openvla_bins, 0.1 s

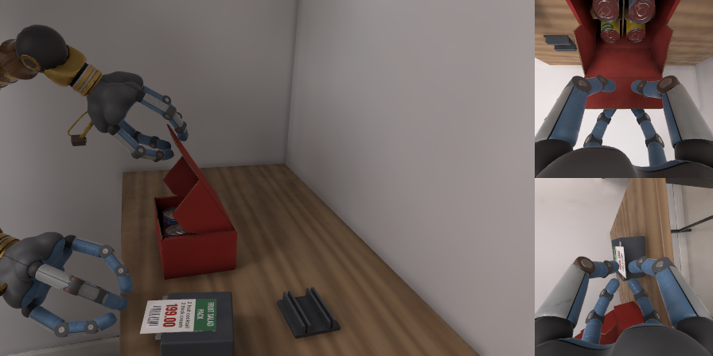R -245 197 650, 92 39 1, -15 34 93, 32, tips 0 -26 179, 25 0 178, 0 26 179, -26 0 179. L -202 -82 860, 70 52 48, -68 28 68, 46, tips 0 32 179, 33 0 179, 0 -33 179, -33 0 179. Base. Camera 532, 6 -93 -37

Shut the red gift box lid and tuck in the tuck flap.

128 128 128 128 128 128 42 128 128 128 128 128 128 128 128 128 128 128 128 128 128 128 128 128 128 48 128 127 128 127 128 128 128 130 128 129 128 128 128 128 128
